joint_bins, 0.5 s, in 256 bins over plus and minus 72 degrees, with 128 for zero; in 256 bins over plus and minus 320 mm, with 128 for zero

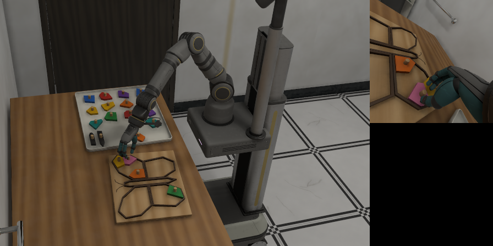R joints 16 29 44 105 -32 16 12, 518 221 850, 2 6 -100, 84 55 5, 25, tips 13 20 105, 20 58 105, 5 58 105. Torso joints 446. Base. Camera 794 1642 2053, -27 -76 -59, -96 29 6

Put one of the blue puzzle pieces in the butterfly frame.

129 112 112 134 131 130 149 81 128 128 128 128 128 128 128 128 128 128 128 128 128
